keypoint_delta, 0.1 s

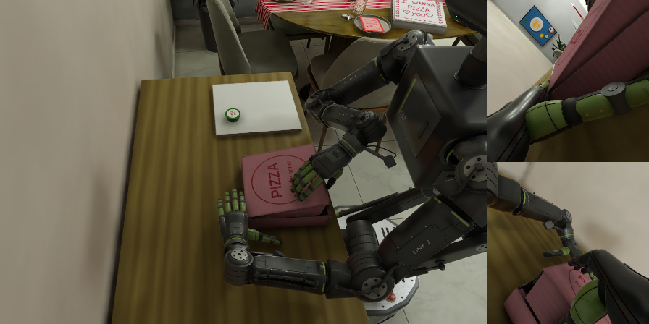R 207 782 523, -29 94 -19, -79 -35 -51, 96, tips 15 -12 122, 21 106 124, 4 106 125, -13 106 121, -28 105 102. L -4 899 473, -7 92 40, 3 40 -92, 96, tips 121 1 36, 24 -143 98, 4 -153 102, -18 -144 99, -39 -121 88. Base. Camera 1683, 1 78 62, 100 -1 0

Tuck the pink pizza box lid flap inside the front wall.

R499500500491496496505501504t498504501i500500500m500500500r500500500l501500500 L502500501497500499499501499t500501499i503500499m500499500r500500500l500500500
